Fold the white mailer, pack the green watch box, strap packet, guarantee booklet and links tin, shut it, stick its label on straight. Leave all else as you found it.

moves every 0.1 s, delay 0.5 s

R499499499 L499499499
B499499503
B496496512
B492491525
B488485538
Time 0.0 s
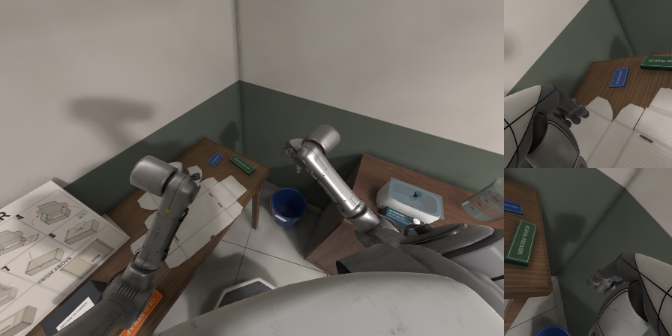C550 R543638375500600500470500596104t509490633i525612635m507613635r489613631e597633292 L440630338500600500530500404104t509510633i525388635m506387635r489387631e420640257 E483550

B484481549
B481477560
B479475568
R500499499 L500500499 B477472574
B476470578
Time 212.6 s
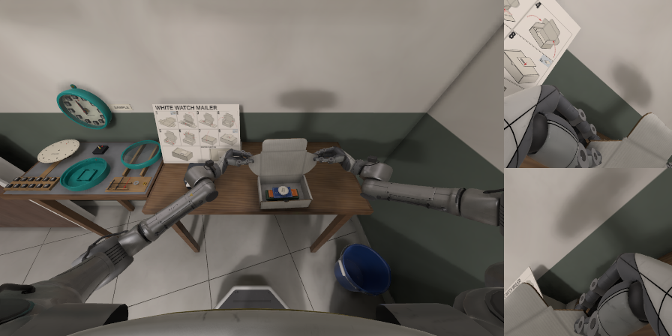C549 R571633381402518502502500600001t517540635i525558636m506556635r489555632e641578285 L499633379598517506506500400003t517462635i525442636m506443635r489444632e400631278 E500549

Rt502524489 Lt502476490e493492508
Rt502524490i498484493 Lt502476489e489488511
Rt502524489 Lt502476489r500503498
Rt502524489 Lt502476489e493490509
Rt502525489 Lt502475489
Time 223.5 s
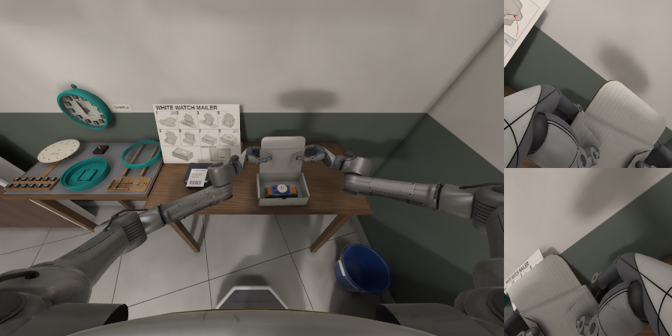C549 R552633383403525495495500600004t518543631i525565635m507561633r489561631e636583290 L519633381597524505505500400003t518456631i525435634m506438633r489436631e408624295 E500549

R498500499t503530485i496479491m499492497r500498500 Lt500475489i499523491m500508497r500502500
Rt503529485i496478491m500492497 Lt500476489
Rt503529485 Lt499476489i501524490
Rt503528485i500477491m500491496 Lt499476489m500509496
Rt502529485i500477490 Lt499476489
R498500497t502529485 L502500496t498476489i498523490
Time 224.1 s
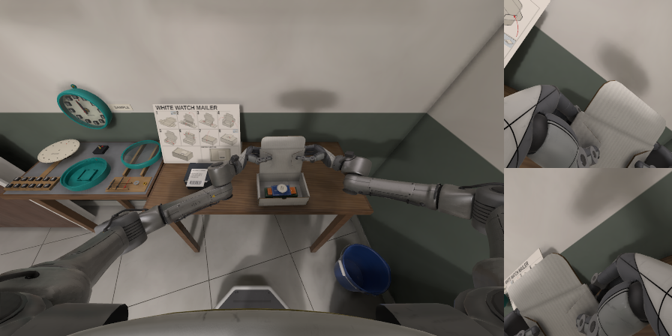C549 R552633383403525495495500600001t518545631i525564635m506560633r489560631e636583290 L519633382597524505505500400003t518455631i521435634m506438633r489437631e408624295 E500549

R498500492498501500500t502529484i495479490 L501501492498502500500t498476488i497522490
R498501487497501500500t502529484 L501502488497503500500t498476488
R498502484502500500500t502529485i499479491r500495498 L500502485502503500500t498476488
R498503483508499500500t502529485m500490495 L500503484508503501500t498476488m499510495r500505498
R498504483513498500500t502529484r500493497 L501504484513503501500t498476489r500507497
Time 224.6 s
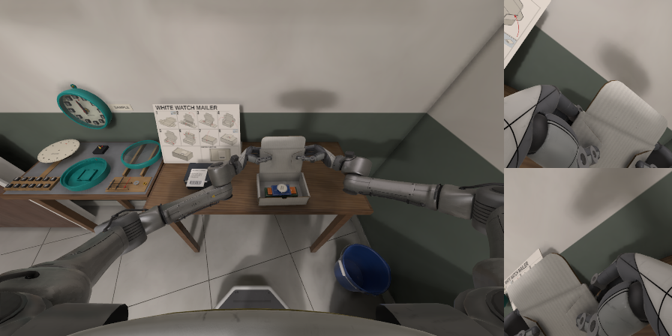C549 R552633383403525495495500600001t518545632i526563635m506560634r489558631e636583290 L519633382597524505505500400003t518456631i525436635m507438633r489439631e408624295 E500549

R498505484515496500500t502529484 L501505485516504501500t497475488i498520491
R498506485517496500500t502530484i499481492 L500506486518504501500t497475488
R498507485517496500500t502530484 L500507486518504501500t497474488
R498508485517495500500t502530484 L500509486517504502500t497474488
R498509486517495499500t502530484 L500509487517504502500t497474488
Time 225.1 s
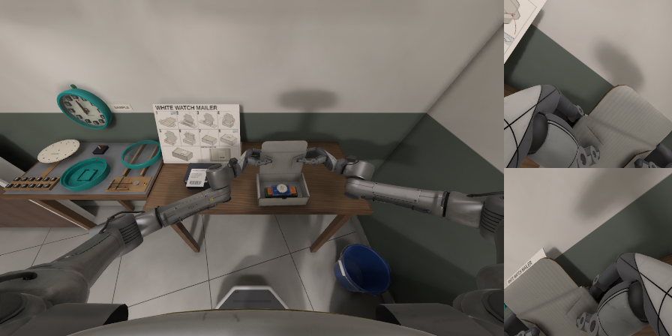C549 R552633378403525497496496600001t518545632i522562635m506561634r489560632e638585285 L519633376597524502502503400003t518456632i523437634m507437634r489438632e405625292 E500549

R498509487517496498500t502530484 L500510488517504502500t497474488
R498510487517496498500t501530484 L500511489517504503500t496474487
R498511488517495498500t501530484 L500512489517504503500t496474487
R497512489516496498500t501530484 L500512490516504503500t496474487i500519492r500505498e518509487
R497511491515496498500t501530484i499482492 L500512492515503503500t496474487e516507490
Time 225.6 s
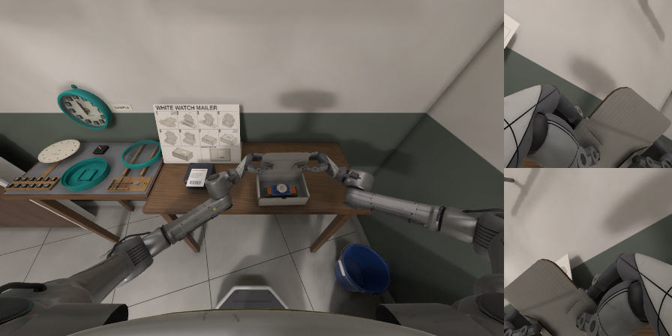C549 R552635370403526498488463592001t518544632i523562635m506561634r489560632e637595280 L519634369596526504494536407003t517457632i522438634m506438633r489439631e415638278 E500549

R497509492512497498500t501530484 L500510493513503503500t496473487i500518492e511504494
R497507494508498498500t501531483 L500507495509502502500t495473487i498516493e506502498
R497504496505498499500t501532483i497484493m499491496 L500504497505501501500t495472487r500504498e504501500
Rt502532483i497485494r500494498 L500502498502501501500t495472487i497514494e502500501
Rt502532483 L500502499t495472487i498515494e501499502
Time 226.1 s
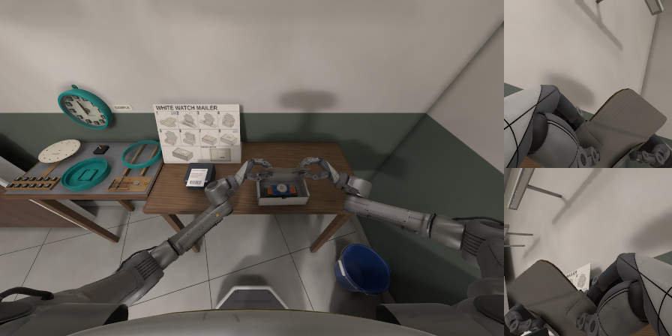C549 R552638365404529501482437576001t518544632i523562635m506561634r489559631e634601278 L519638364596529506486562423003t517458632i523438634m506439633r489440631e423643270 E500549

Rt502532483 Lt495472487
Rt502532483m500491497 Lt495472487
Rt501522490i498490496m500494498r500496498 Lt495473487m499509495
Rt500505498i499498499m500499499r500499500 Lt494473487
Rt500499500i500501500m499500500r500501500 Lt494473487
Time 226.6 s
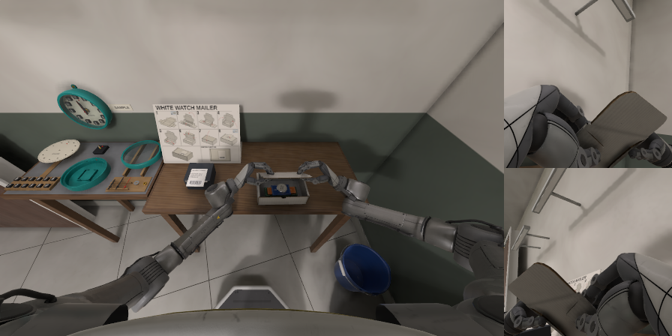C549 R552640362405530501479429567001t517543632i525561635m506560634r489559631e633602278 L519640361595531507482570431003t517458632i524439634m506439633r489440631e424643269 E500549

R498501499500500499500m500501500 Lt494472487
R498501499i501501500m500501500r500501500 Lt494472487
Rt500500499i500501500m500501500r500501500 Lt494472487
Rt500497500i500504500m500504500r500504500 Lt493472487
Rt499491500i500508500m500509500r500511500 Lt493472487
Rt498490501i499509500m501511501r500511499 Lt493473487
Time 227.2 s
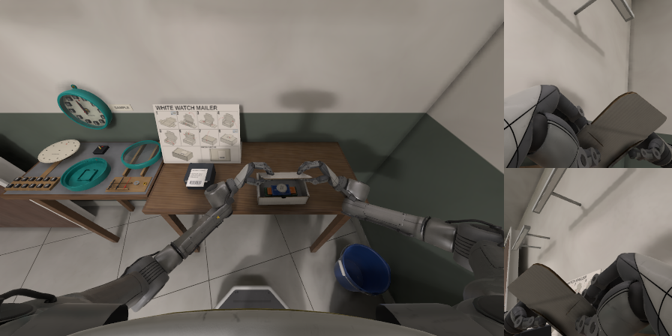C549 R552640362405530501478429567005t517541633i525562635m506561634r489560631e633602278 L519640361595531507482571431003t517459632i524439634m505439632r489440631e424643269 E500549

Rt498490501i499505500m501506501r500507500 Lt493473487
R505499500t499492501i499502500m500503501r500503500 L500502500498500500500t493473487
R521497500499500500500t499494501r500502500 L500502500492500500500t493473487
R535495501498501499500t499494501i500503501m500502501r500503500 L500502500486500500500t493473487
R537492501496502496500t500499500m500502500 L500502501483500500500t493472487i499514494
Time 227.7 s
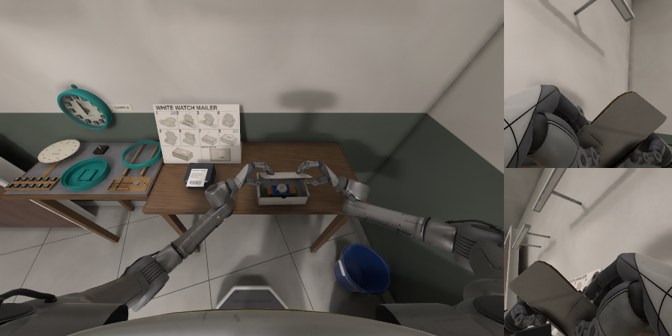C549 R552641362405531501478429567021t516533633i526570635m506570634r489570631e633603278 L519640361595530507482571431003t517458632i524439634m505439632r489440631e424643269 E500549

R530489502493504493500i500504500m500504500r500504500 L500502501484500500500t493472486
R518484503489507490500m500503500 L500503500490500500500t493471486i499511495m500510495
R509480504485509488500i500502500 Lt493471486i498509496r500507497
R503477504483510485500t500499500i500503500m500503500r500503500 Lt493470486
R499476504482510483500t500498500i500503500 Lt493470486
